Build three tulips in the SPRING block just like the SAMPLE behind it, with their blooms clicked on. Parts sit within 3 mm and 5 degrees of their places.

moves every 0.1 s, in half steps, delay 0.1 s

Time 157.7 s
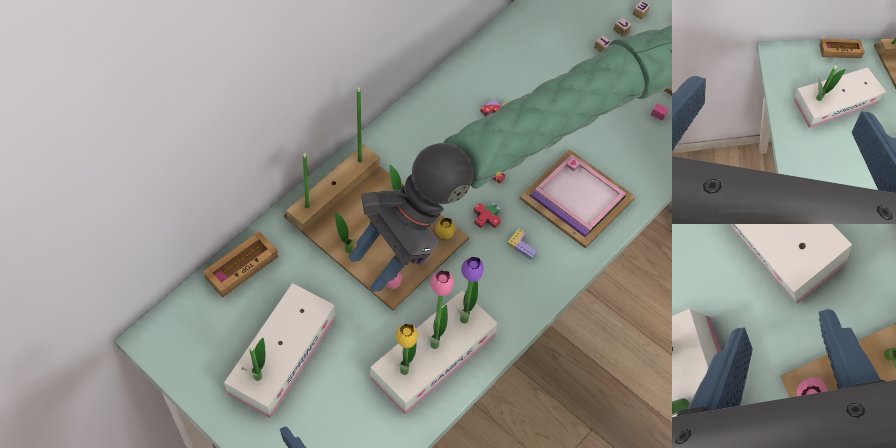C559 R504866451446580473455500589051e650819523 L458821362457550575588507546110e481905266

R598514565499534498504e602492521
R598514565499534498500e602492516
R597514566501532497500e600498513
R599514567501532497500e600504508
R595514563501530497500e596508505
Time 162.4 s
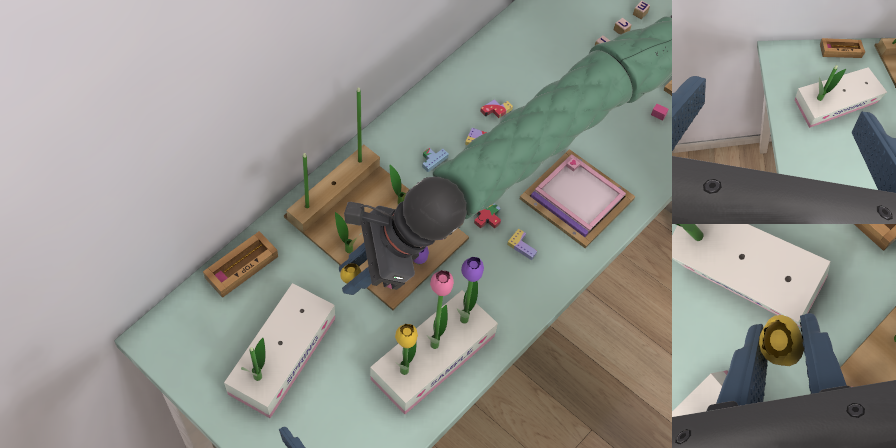C559 R487859438442581492486500599026e626807511 L458821362457550575588507546110e481905266

R422470422501490502500e399500443
R423468423500492500500e404498440
R425466427498494501500e411498439
R440470439499494503500
R455476454
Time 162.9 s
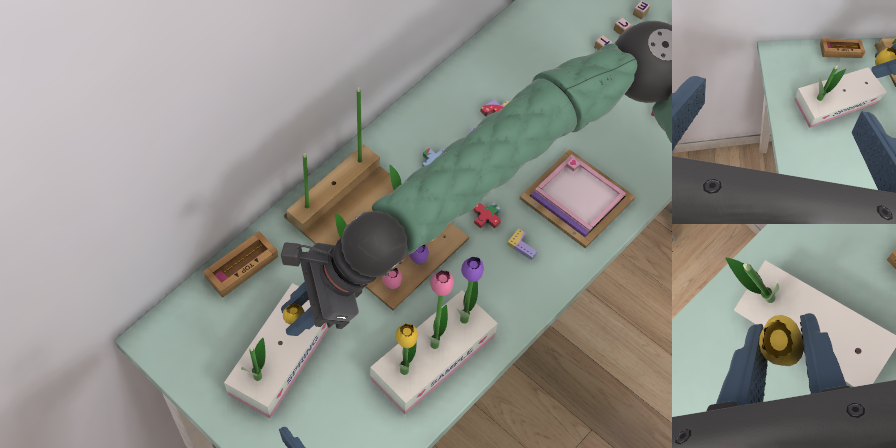C559 R467852419443581488479500598026e604804497 L458821362457550575588507546110e480905266

R475488475501498502500
R488496486
hold
hold
hold
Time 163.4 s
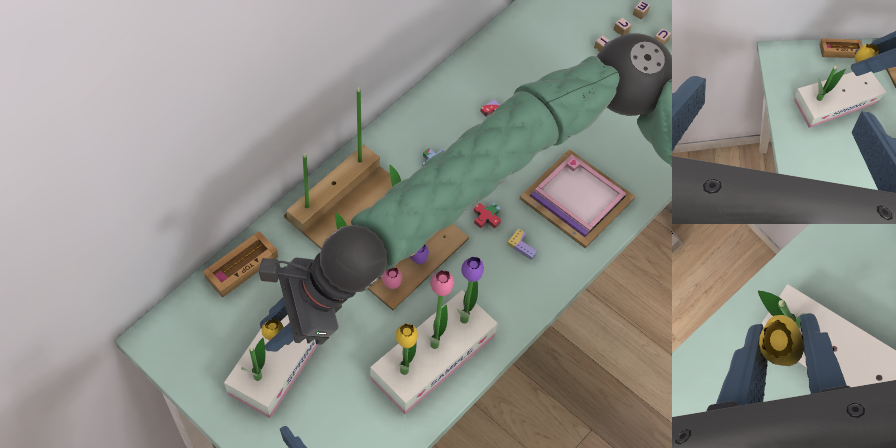C559 R463851415442581487478499597026e600804493 L458821362457550575588507546110e480905266

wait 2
R488500495
R473502492
R465504489
R468502492
R478500493
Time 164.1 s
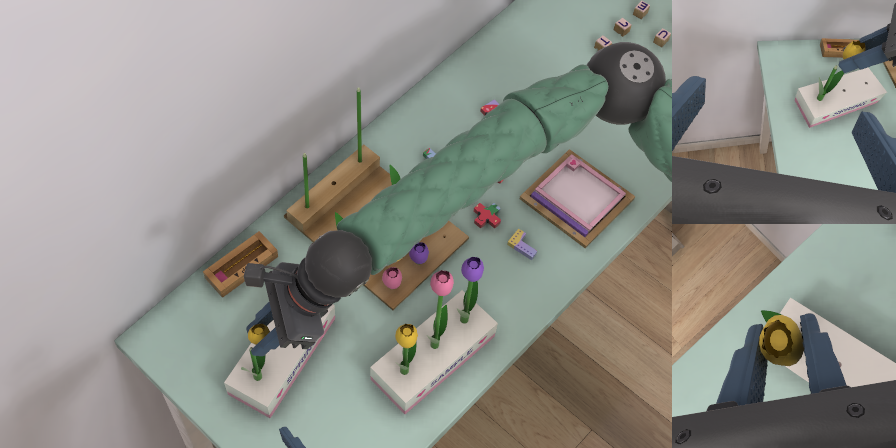C559 R456852414442581487478499597026e595806489 L458821362457550575588507546110e480905266

R489498497500500500492
R497500499
R501502497
R502504499
R502504499
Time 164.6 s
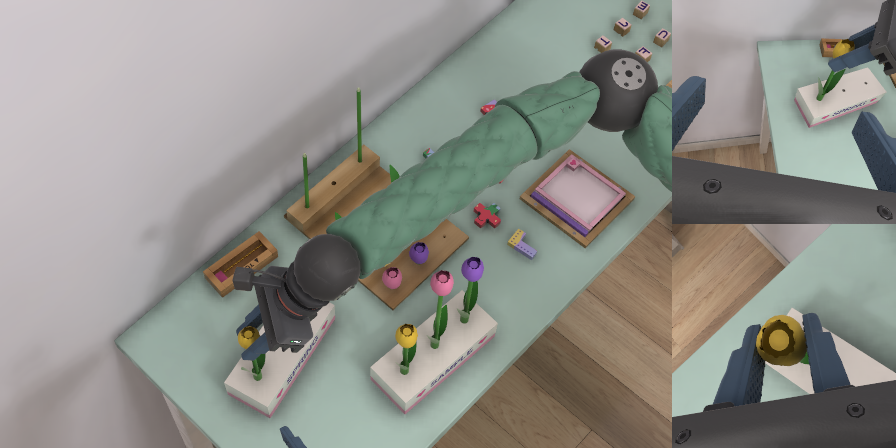C559 R454853413443581487478499597029e593807488 L458821362457550575588507546110e480904266

R503504501
R504504498
R504504498
R504506498
hold
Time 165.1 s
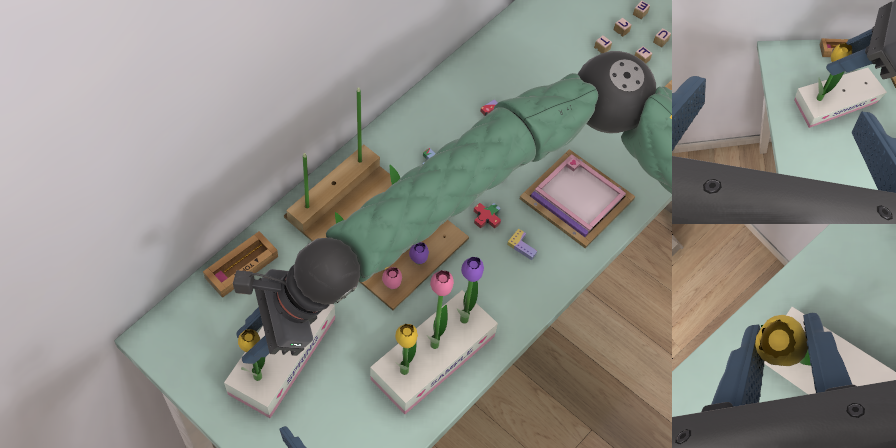C559 R454855413443581487478499597030e593808488 L458821362457550575588507546110e480905266

hold
hold
R503504501
R503510501
R503516501
R502522499
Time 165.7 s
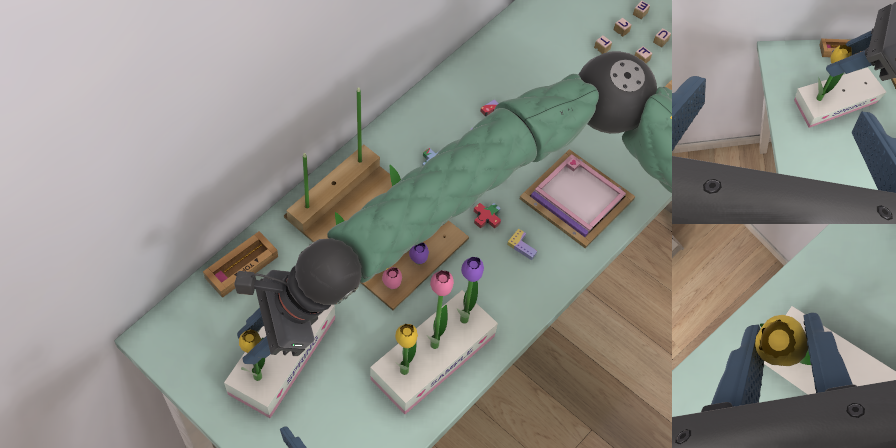C559 R455856413442580487478500597030e593808489 L458821362457550575588507546110e480905266

R502526499
R500528500
R500528500
hold
hold
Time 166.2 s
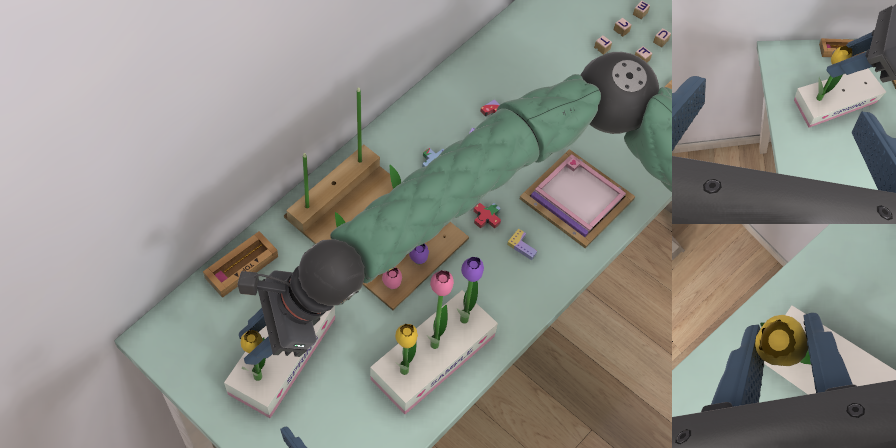C559 R455856413441580487478499597030e593809489 L458821362457550575588507546110e481905266

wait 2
R499518498
R499510498
R499504498
R502500499502500499518
hold
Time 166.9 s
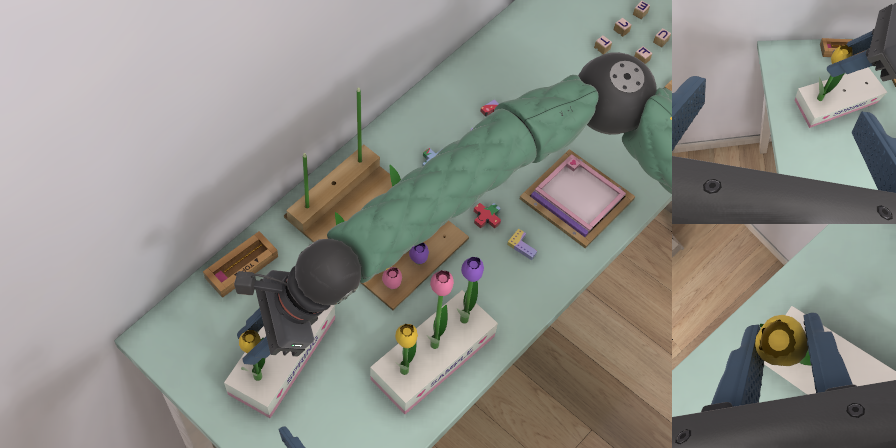C559 R454856413442581487478500597030e593809489 L458821362457550575588507546110e480905266

R504498500
R504494498500500500500
R506490499
R514480501
R525464505
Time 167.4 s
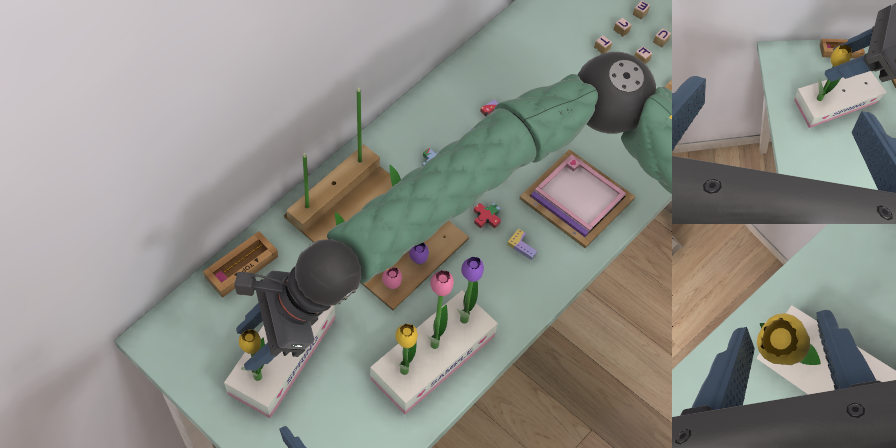C559 R455855413442581487478499597048e594808489 L458821362457550575588507546110e480904266

R541444512
R552432522e536468521
R559442546500506500500
R557458574500512500497
R553480594500514500500
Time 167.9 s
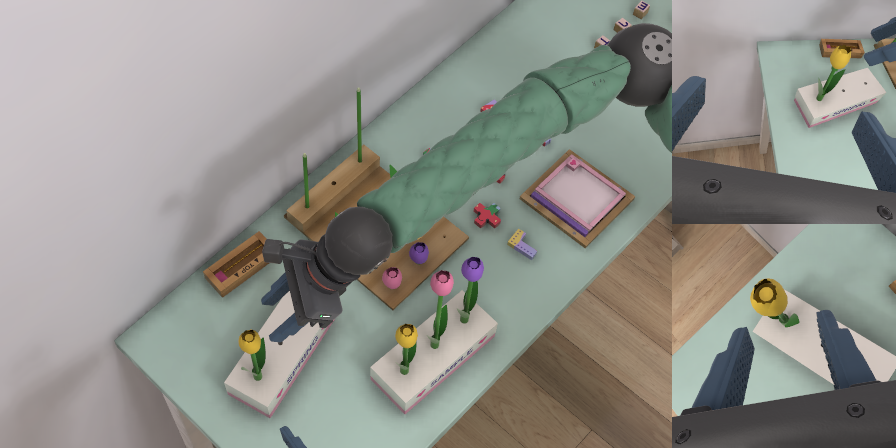C559 R468842423442581490482499598046e606799497 L458821362457550575588507546110e480905266

R549488601500516500500
R547492602500516500500
R548490599500516500500
R547490597500514500500e562504535
R548490599501514502500e563502532
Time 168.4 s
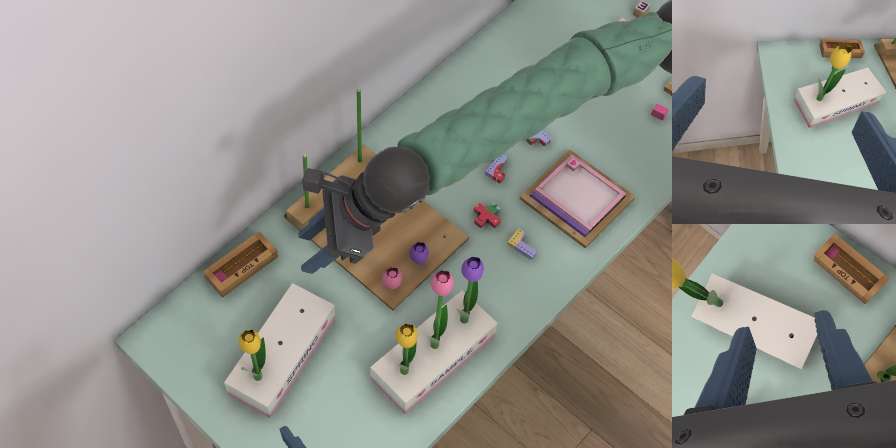C559 R479840449440580498495499600045e625799508 L458821362457550575588507546110e481905266

R547490602501516502500
R548492599500516500497
R549492601500516500500
R548492599500514500500
R549490601500514500500e557508522
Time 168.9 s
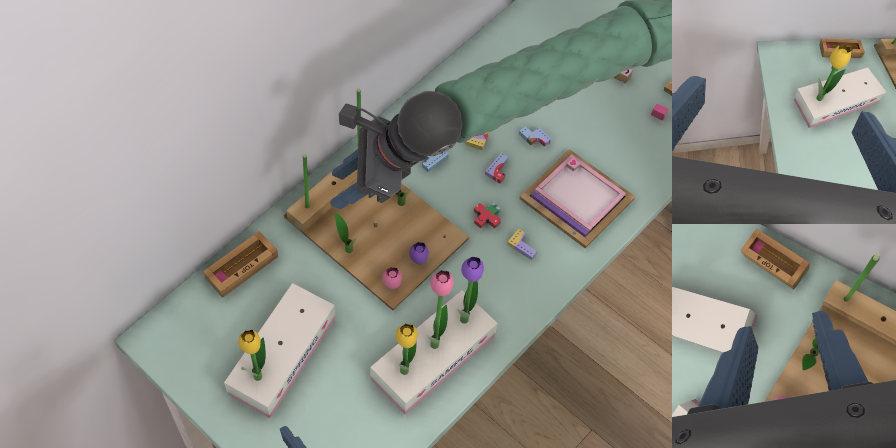C559 R491838475440580506509499600042e643800516 L458821362457550575588507546110e481905266

R549490601500516500500e555506518
R548490599501516502500e551506516
R547492602501514502500
R547492600500514500500
R544496595500514500500
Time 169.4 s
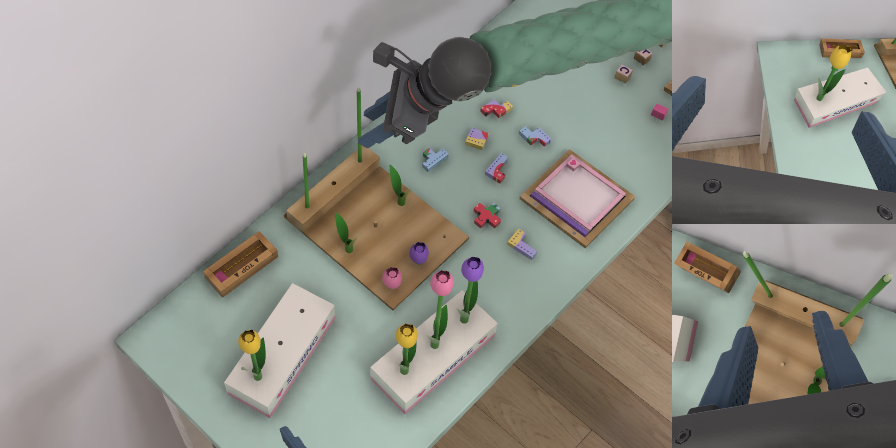C559 R503837502441579514522500598042e659801521 L458821362457550575588507546110e481905266

R529504571500510500500
R512514548500506500500
R500516525
R497512511
hold
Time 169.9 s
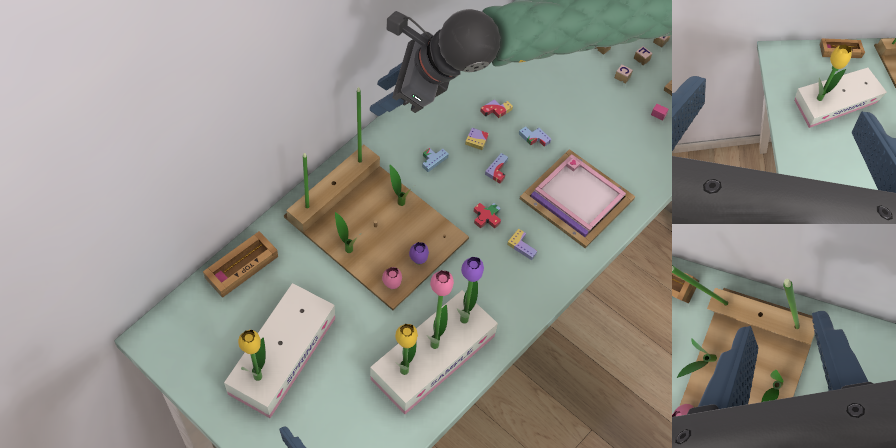C559 R506840513442580516527500596042e664804522 L458821362457550575588507546110e481905266

hold
hold
hold
R492514502
R482530505501500502490
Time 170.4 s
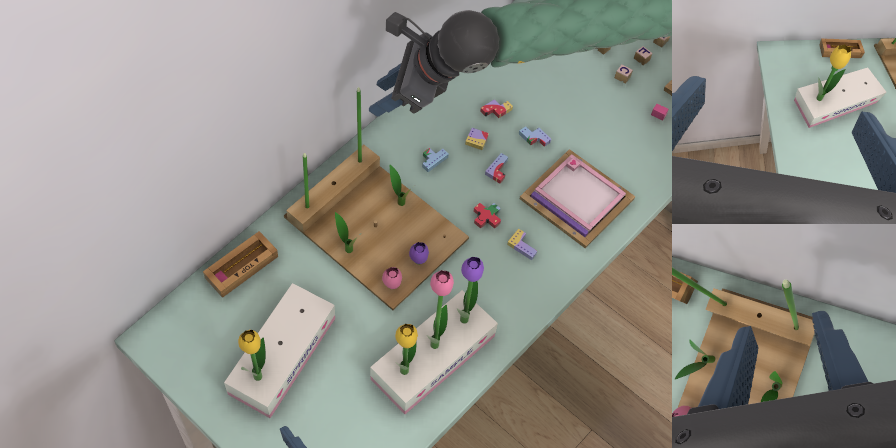C559 R506840513442579517527500596042e663805522 L458821362457550575588507546110e481905266

R472548508e463524499
R469552510500502500486
R472548506
R480536504
R490520503
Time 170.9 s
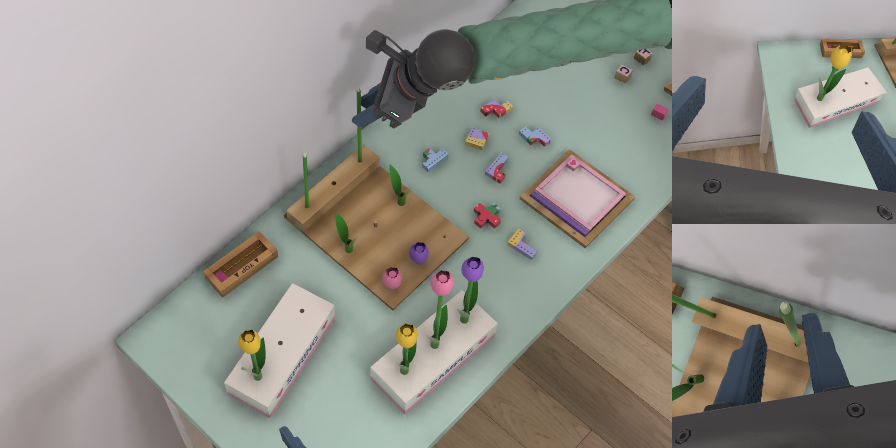C559 R498853516442580517528500596028e657810522 L458821362457550575588507546110e481905266

R494512501
R498504501
hold
hold
R504496500500500500472
hold
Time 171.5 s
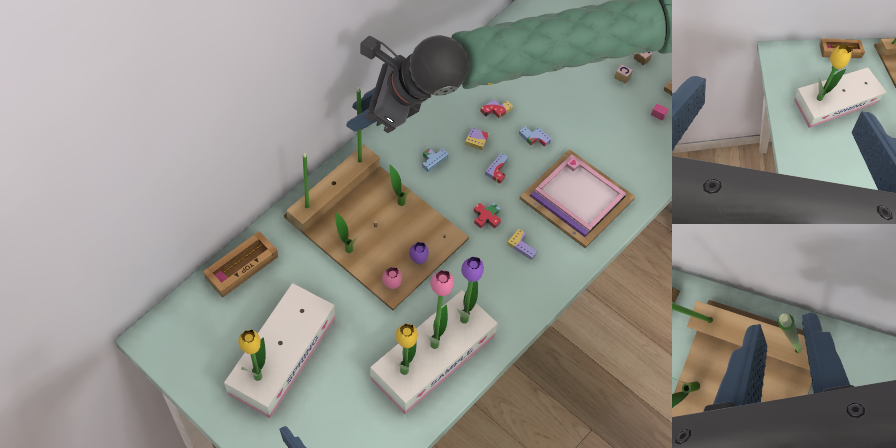C559 R497856516442579517528500596028e655812522 L458821362457550575588507546110e481905266

hold
R502498499
hold
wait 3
R502478499
R502458499
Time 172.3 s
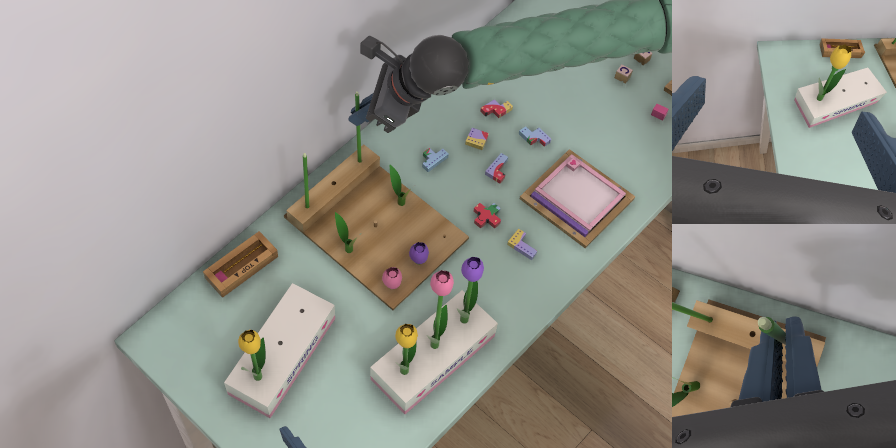C559 R497855516442580517528499596005e655812522 L458821362457550575588507546110e481905266

R501438497
R499428489501498502500
R489426463501496502500e474464485
R480434438500494500500
R470444414500494500500
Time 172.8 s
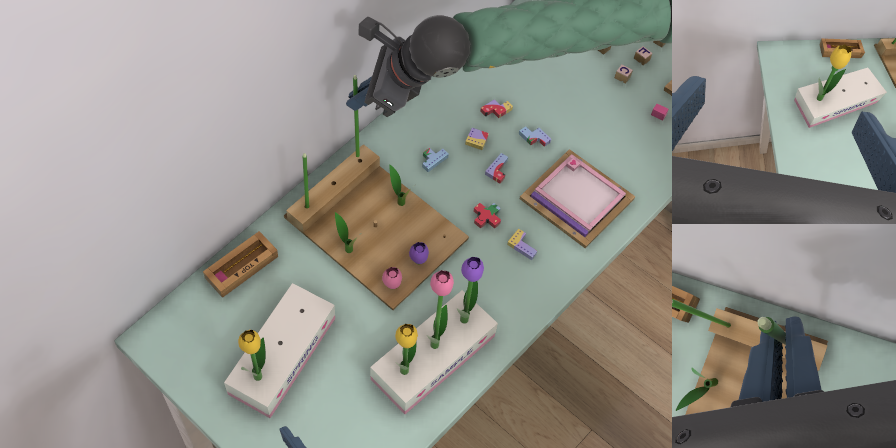C559 R495841513441579517526499596005e653805520 L458821362457550575588507546110e481905266

R467462404500492500500
R463476397501492502500
R465488396499492503500
R464498394498490501500
R463504393498490501500e433494472
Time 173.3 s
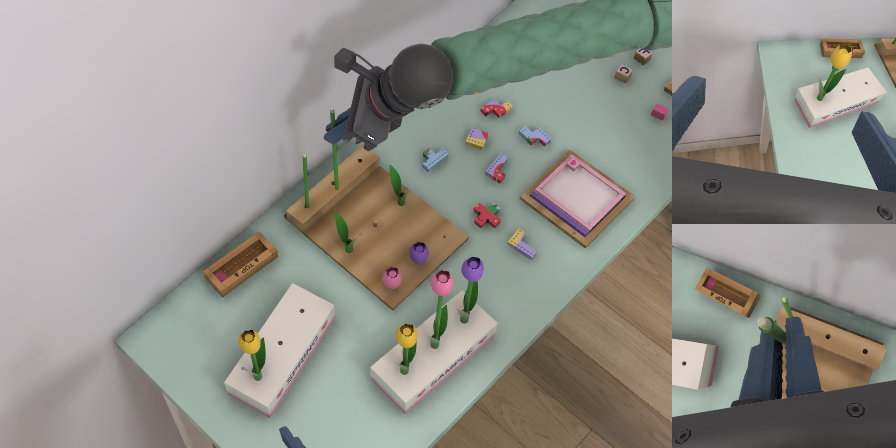C559 R485833486440579512519500598005e638798514 L458821362457550575588507546110e481905266

R463510393500492500500
R463510393501492502500
R464510394501492502500
R464510394498492501500
R464508394500490500500
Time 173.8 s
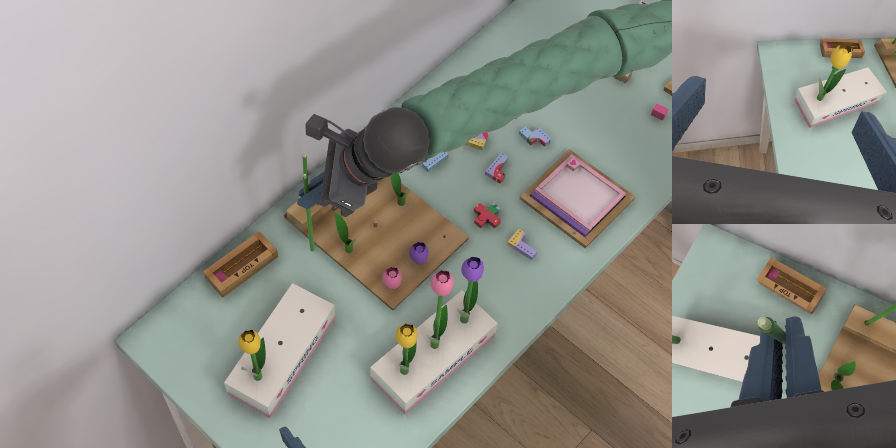C559 R475836458439579508512499599005e622796505 L458821362457550575588507546110e481905266

R465504396501492502500
R465502396501492502500e429496452
R468502402498492501500
R476510425
R485520451500496500500
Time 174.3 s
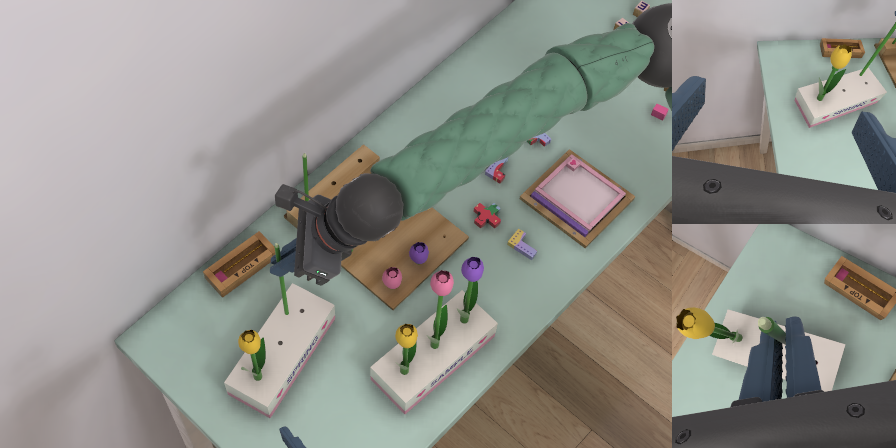C559 R465838432438579503504500600005e607794495 L458821361457550575588507546110e481905266

R495520478501498502500
R500514491
R504506498
hold
hold
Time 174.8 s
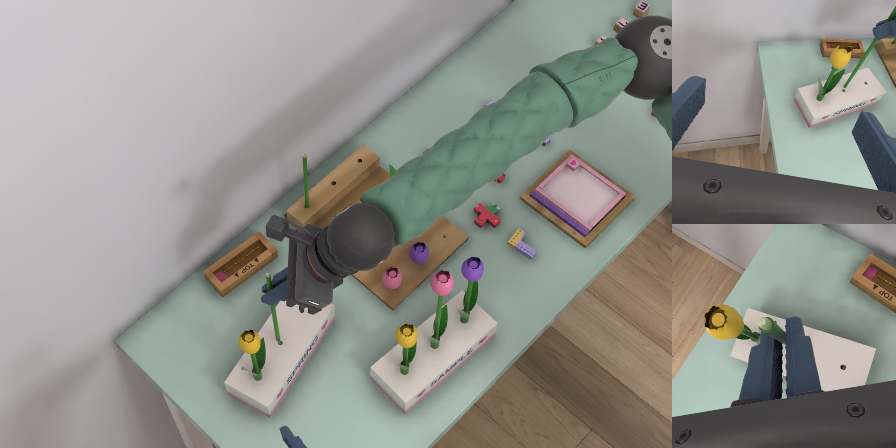C559 R463843428438578503503500600005e605796494 L458821362457550575588507546110e480905266

hold
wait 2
R504500498
R505504497
R505508497
R504508500
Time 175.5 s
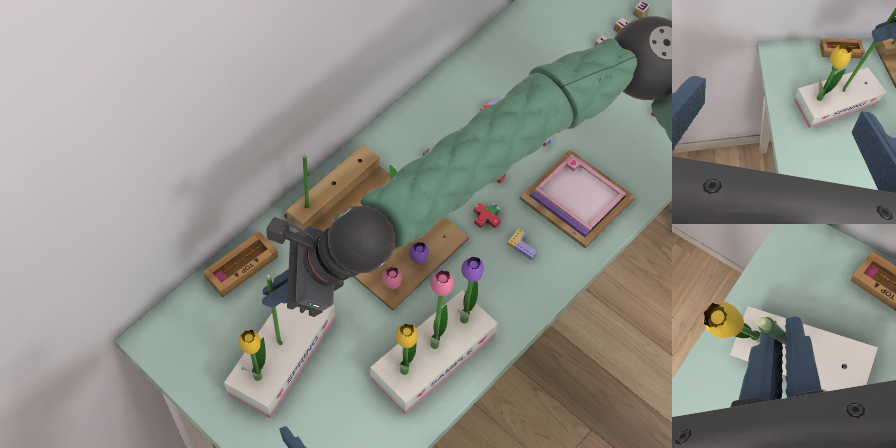C559 R463844427438578503503499600005e604796494 L458821362457550575588507546110e481905266

R504508500
R504508500
R504508498
R502508499
R502508499
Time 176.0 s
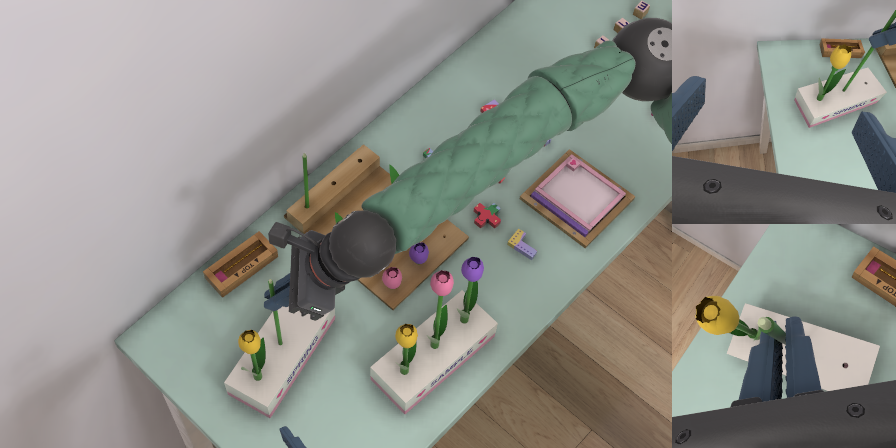C559 R464847427438578503503499600005e604798495 L458821362457550575588507546110e481905266

R503508501
R504508500
R504506498
R502506499
R502508499
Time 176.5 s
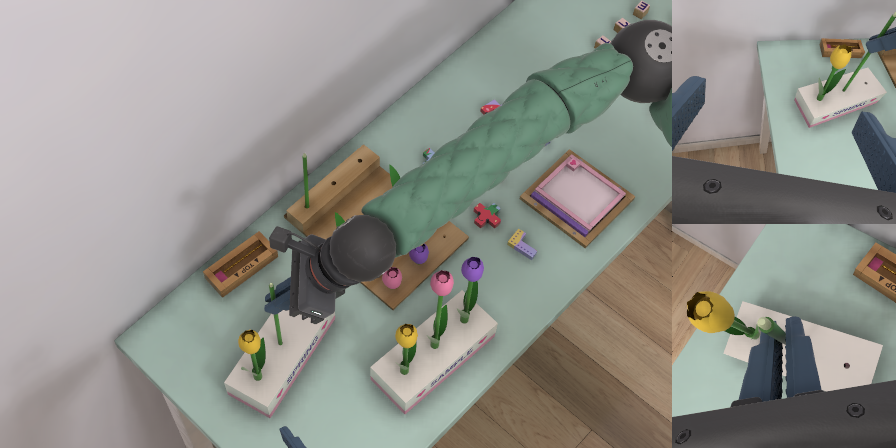C559 R464849427438578503503499600005e604799495 L458821362457550575588507546110e481905266

R502508499
R504506498
R504506500
R504508500
R502508499
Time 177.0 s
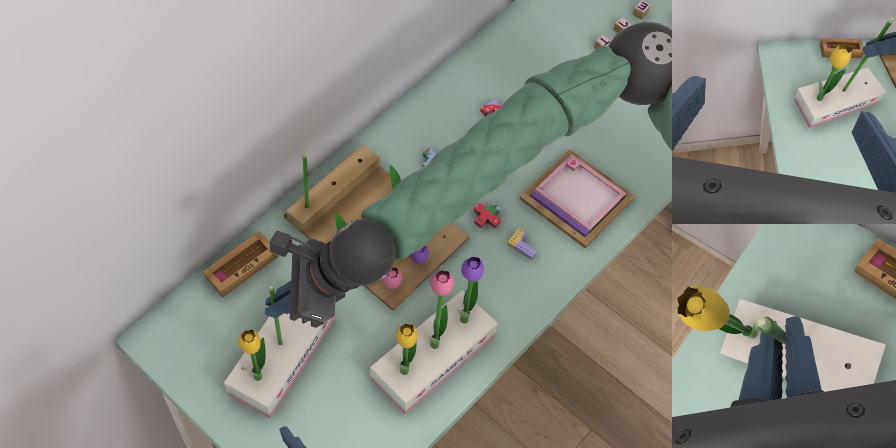C559 R464853427438578503503499600005e604801495 L458821362457550575588507546110e481905266

R502506499
hold
hold
R504498498500500500527
hold
hold
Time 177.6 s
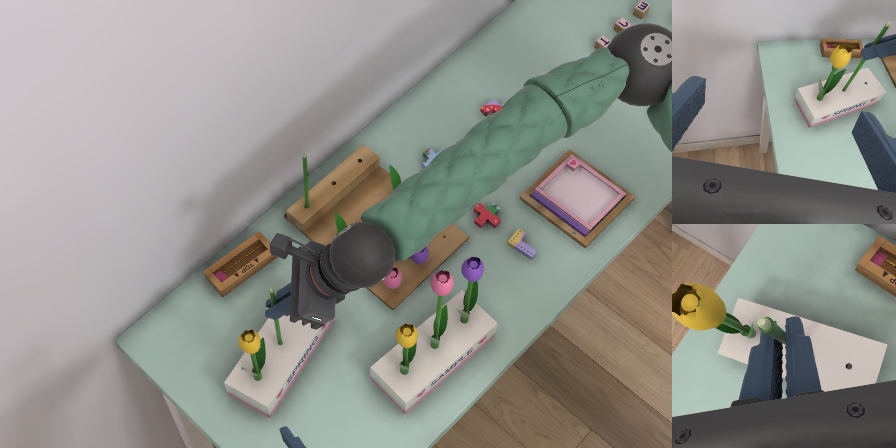C559 R464854427438578503503499600009e603801495 L458821362457550575588507546110e481905266

hold
hold
hold
R504494500
R516480500
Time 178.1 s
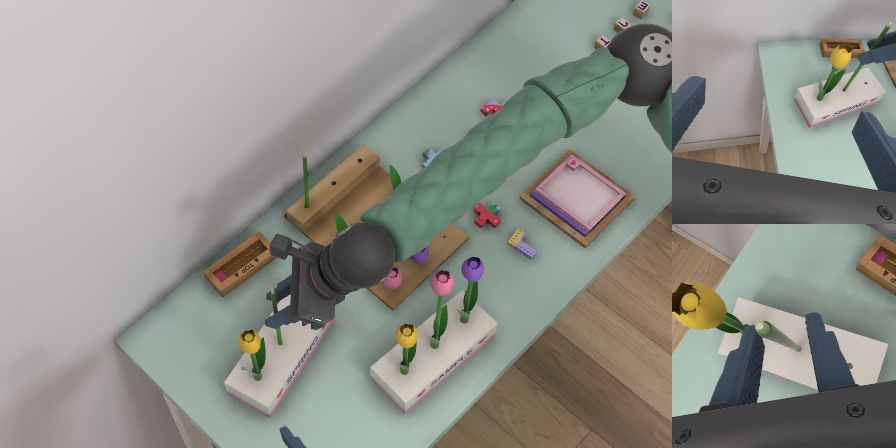C559 R464854427438578503503499600032e603801495 L458821362457550575588507546110e481905266

R532462501e514484504
R556442507500504500500e533468512
R571438519501508502503e549462519
R579470546502518504500e559476530
R579508571502528504505e563492537
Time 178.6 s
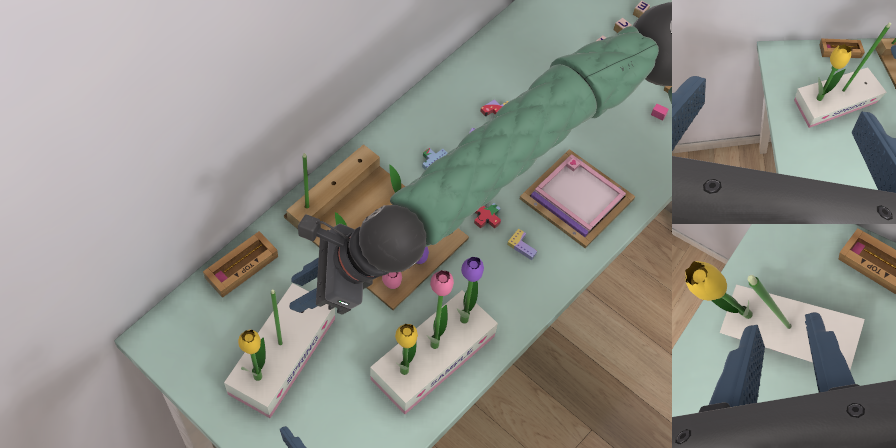C559 R477843432437577507510499599035e616793500 L458821362457550575588507546110e480905266

R577532586500532504500e561504538
R578536590502534504500
R577536586502532504500
R578534583503532505504e558514532
R580534586503532505500e559514530
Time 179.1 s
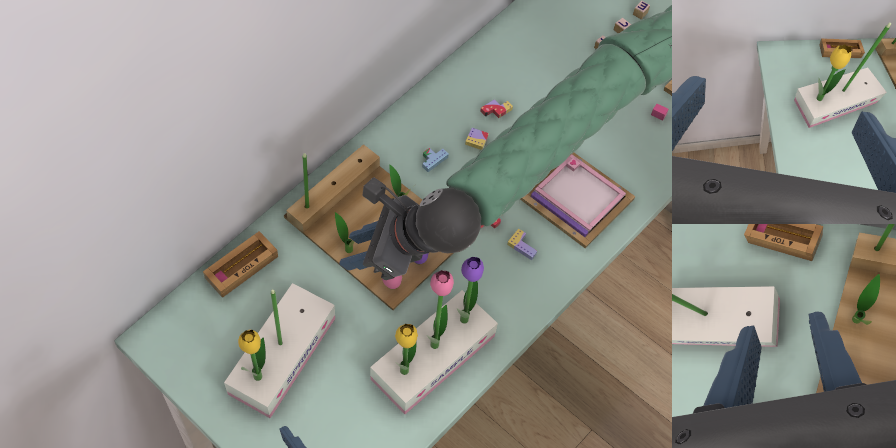C559 R497853454439575526538499592041e634794511 L458821362457550575588507546110e481905266

R580534586502532504500e558516528
R581536588502532504500e560522527
R580536586502532504503e560524527
R577536586502532504500e556526524
R573534581502530504500e552526522
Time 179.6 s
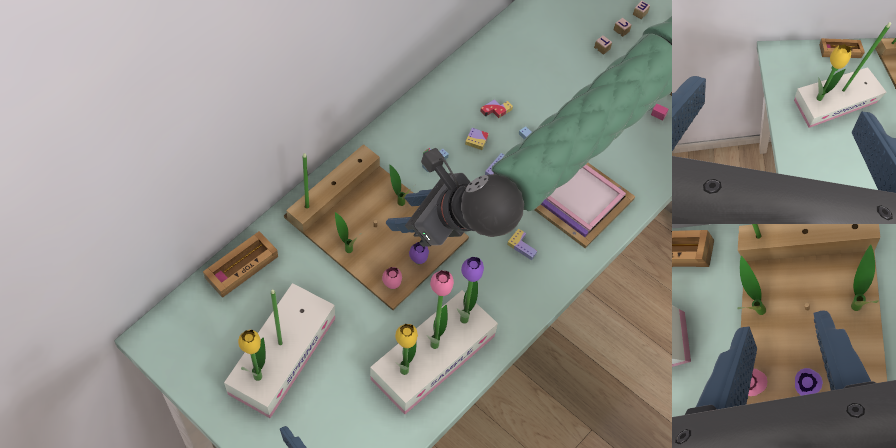C559 R516862475445572542561499579044e649797517 L458821362457550575588507546110e481905266

R553534569504522503500e536528517
R530530552503514501500e517524511
R511524533
R500514516500504500500
hold
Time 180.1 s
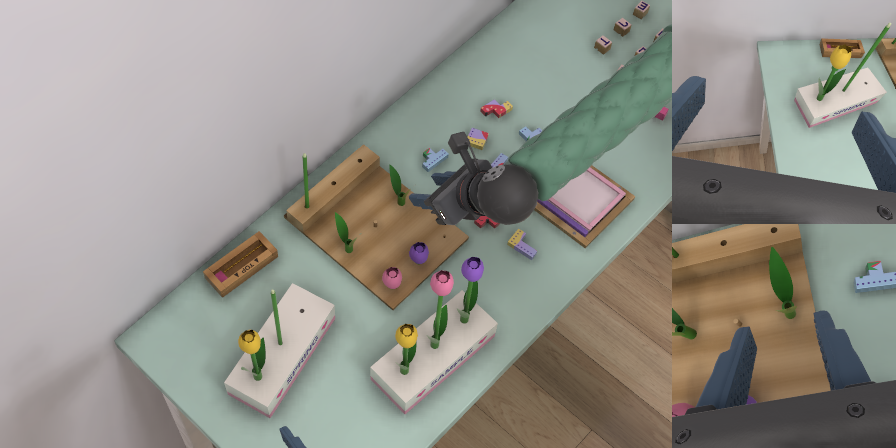C559 R524870489451571551572499570044e659803521 L458821362457550575588507546110e481905266

hold
R502496499
hold
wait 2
R494512510
R482528521500498500492
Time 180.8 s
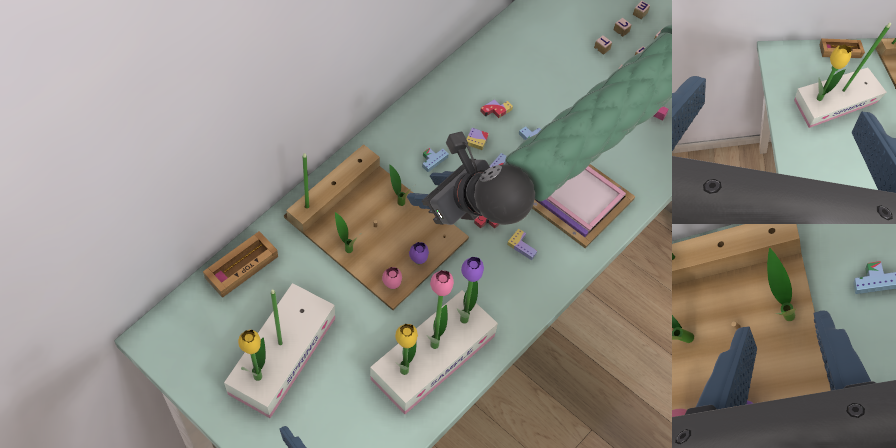C559 R524871490451570551572499569044e658804521 L458821362457550575588507546110e481905266

R470542534
R465546537501500502488e472536503
R470546532e471534502
R476534524e475526500
R487522518
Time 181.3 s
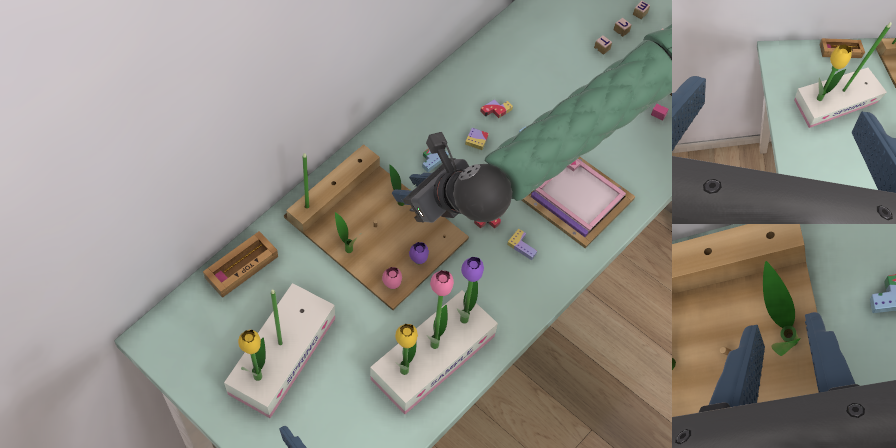C559 R516882498451570551572500570032e653811522 L458821362457550575588507546110e481905266

R492510511
R497502504
hold
R502496499
R502496499500500500485
hold
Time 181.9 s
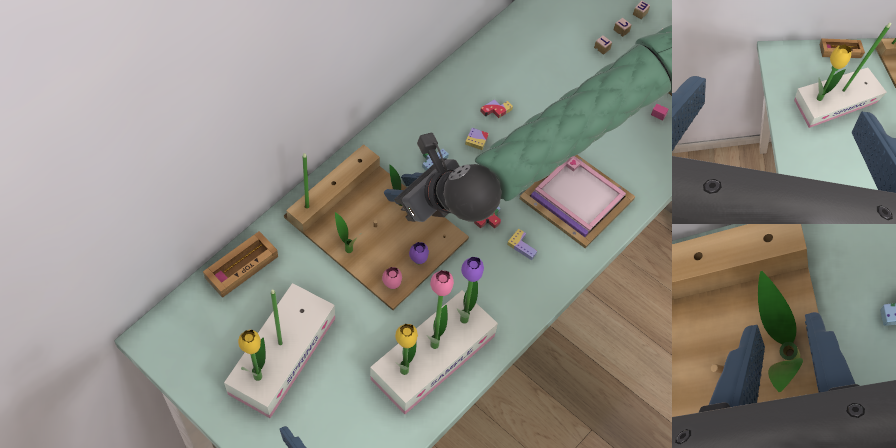C559 R514885500451570551572499570032e652813522 L458821362457550575588507546110e481905266

hold
hold
hold
R503498501500498500496
hold
hold
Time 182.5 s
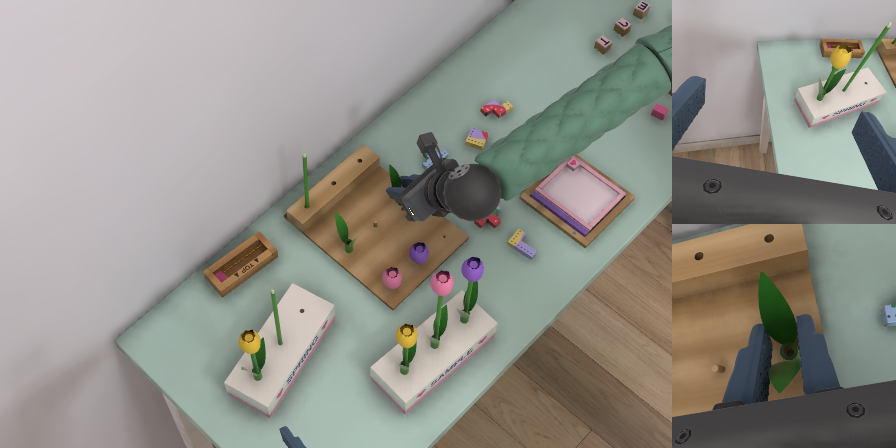C559 R514885500450570551571499570020e653813522 L458821362457550575588507546110e481905266

hold
hold
R502478499
R501458497
R496438488500492500500e502472495
R489432479500482500500e503468494
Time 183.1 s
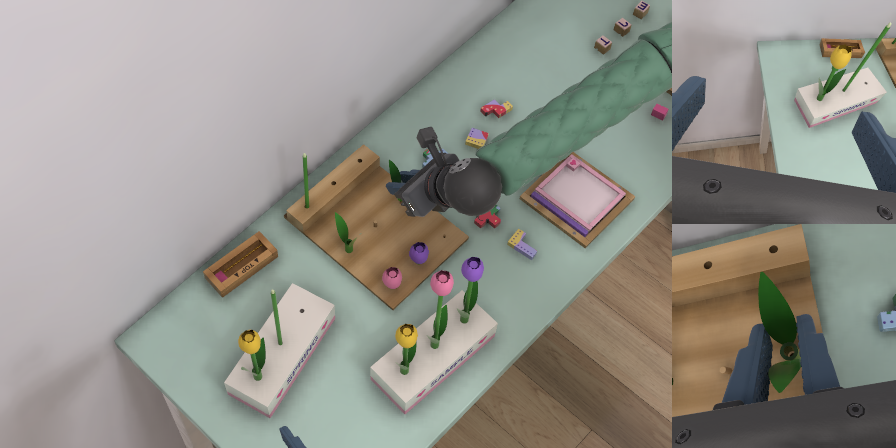C559 R513878499450570550570499572020e653809522 L458821362457550575588507546110e481905266

R479438468500472500500e502474495
R472452460500466500500e497482495
R471460454498462501500
R471462454499462503500
R471460454501462502500
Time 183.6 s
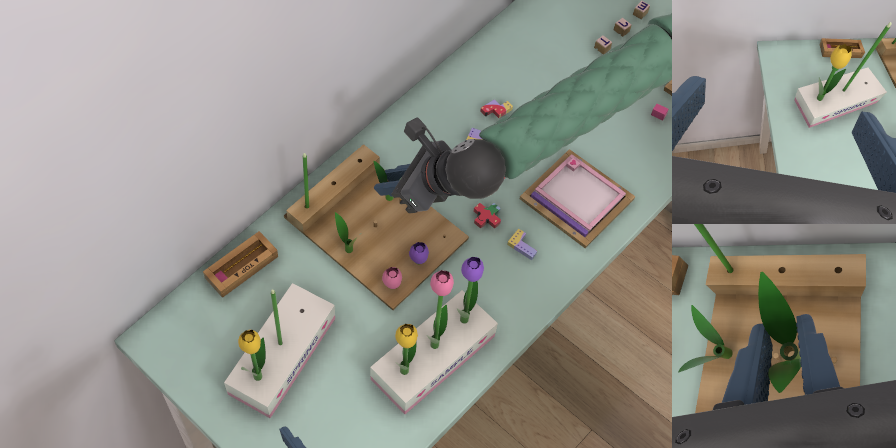C559 R506866489437570533546499589020e655804520 L458821362457550575588507546110e481905266

R471460454500462500500e488490495
R470460452498462501500e485488492
R471460450498462501500e483490493
R473462449500460500500e478496493
R472458452501460502500e476498493
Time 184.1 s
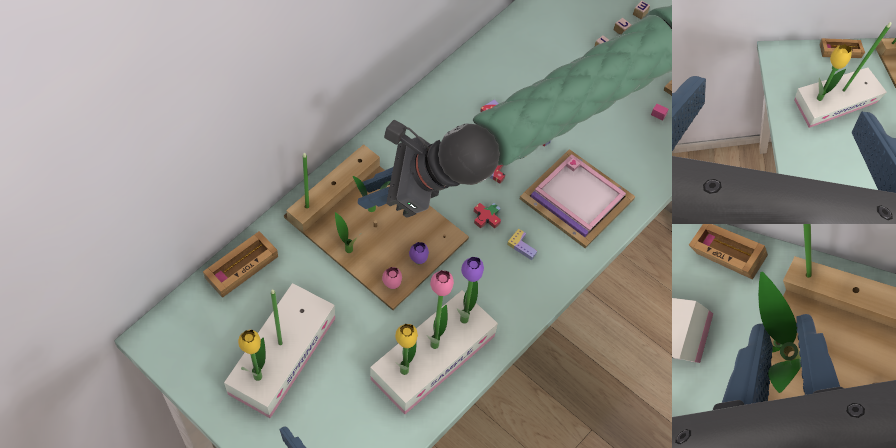C559 R498857478430570512516500599020e653800519 L458821362457550575588507546110e481905266

R472460452499462503500
R474460451498462501500
R474460451500462500500
R474460451500462500500
R474460451500462500500
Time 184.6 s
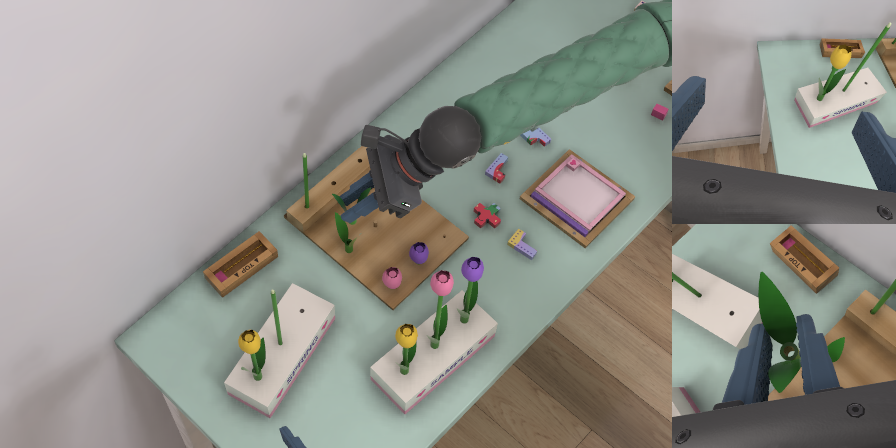C559 R491847465430570488482499598020e648800518 L458821362457550575588507546110e481905266

R475460452501462502500
R475460450501462502500
R475458450498460501500
R475458450498462501500
R475458450501462502500
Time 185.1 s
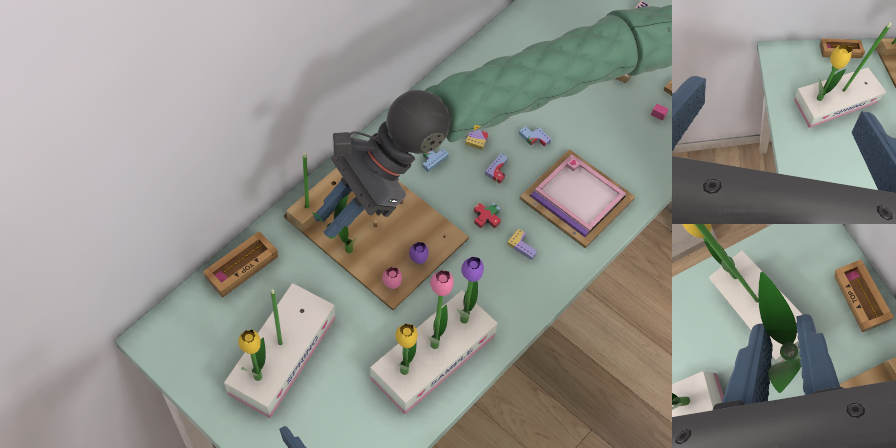C559 R482837451440570462447500585020e634811516 L458821362457550575588507546110e481905266

R475458450501462502500
R475458450500462500500
R475458450500462500500
R476458451500464500500
R481466460500470500500
